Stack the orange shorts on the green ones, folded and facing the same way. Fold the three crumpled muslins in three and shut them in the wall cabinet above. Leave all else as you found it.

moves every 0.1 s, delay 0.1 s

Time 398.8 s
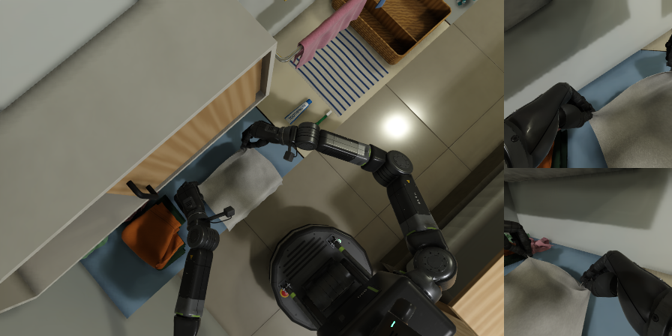C583 R498773306442575468427469560000t513548623i523552626m501550627r487547622l472549609e618761283 L457773271498594535554530421000t513451623i521448626m502453625r487453621l473451609e462719157

R495498505504498502500 L493499506504500503500
R493498507505498503500 L491499508504500503500
R493499507505498503500 L491499507505500503500
R494499506505498503500 L491499507505500503500
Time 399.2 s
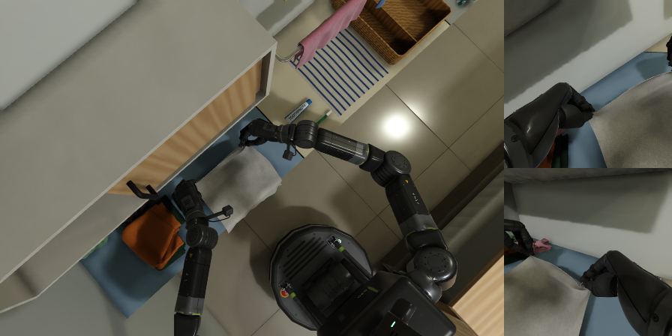C583 R496773308441575470426464557000t513548623i523552626m501551627r487547622l472549609e616761283 L454773273495592538553535423000t513451623i521448626m502453625r487453621l473451609e463721158

R494498506505497503500 L491499507505499503500
R494498507505497504500 L491499507505500503500
R494498507505498503500 L492499506504500503500
R497499503503499502500 L495499503503500502500
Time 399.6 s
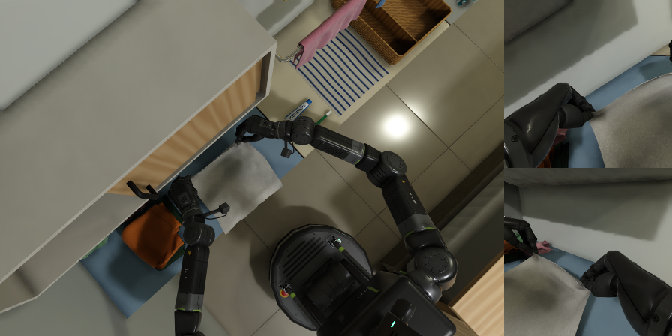C583 R493773311438574473426457551000t513548623i523552626m501551627r487547622l472549609e612761282 L450773277491589545551543425000t513451623i521448626m502453625r487453621l473451609e463725159

R499499500
hold
hold
hold
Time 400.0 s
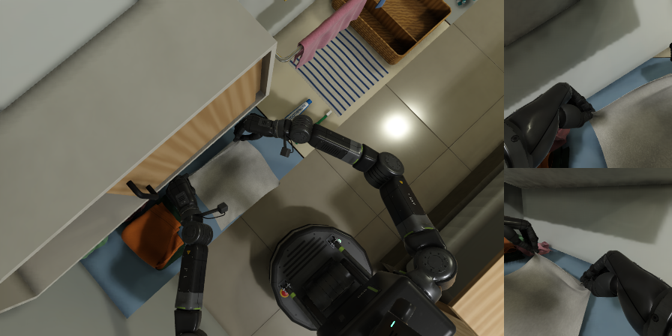C583 R492774312437574474426454549000t513548623i523552626m501551627r487547622l472549609e611761282 L449772278490588547550545426000t513451623i521448626m502453625r487453621l473451609e463727159

hold
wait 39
R504495495503498500500 L504497495500500501500
R507493491505495500500 L508495491500501502500
R509493489506494500500 L511494488500501503500e497496491
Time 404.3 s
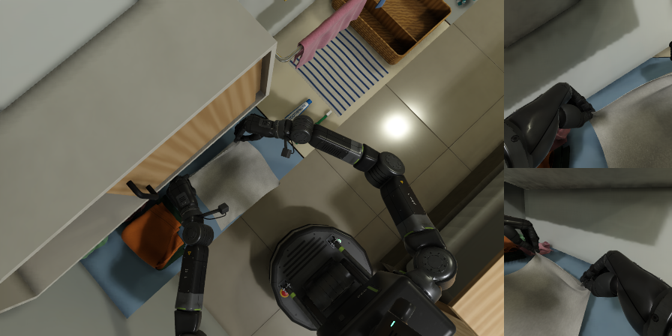C583 R493773311438574475425454548000t513548623i523552626m501551627r487547622l472549609e612761282 L449772277489588547550545426000t513451623i521448626m502453625r487453621l473451609e463727159

R510495489507495500500 L511496487500501503500
R510497489508496500500 L510498488501502503500
R509499489508496501500 L509500488502502503500
R510501488507497502500 L510502488503501503500
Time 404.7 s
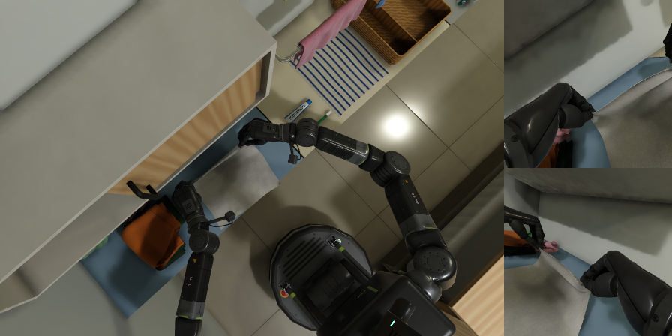C583 R497771307440577479422448536000t513548623i523552626m501551627r487547622l472549609e616762283 L454771272486587548546548426000t513451623i521448626m502453625r487453621l473451609e462727154

R510502487508497503500e515504499 L510503488503501504500
R510503488508497503500 L510503488504502504500
R510504488508498502500 L510505488504502504500
R510504489508498502500 L509506488504502504500
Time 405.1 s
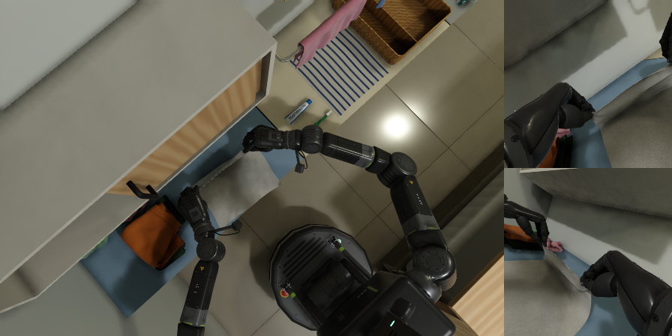C583 R501773302437577485423442526000t512548623i523552626m501551627r487547622l472549609e622764282 L458773267482583552542555427000t513451623i521448626m502453625r487453621l473451609e461731148

R510504489508498503500 L509506489504501504500
R509505490507499503500 L509507489503501504500
R509506490507500503500m504488493 L508507490503501504500
R509508490507500503500 L508507490504501504500
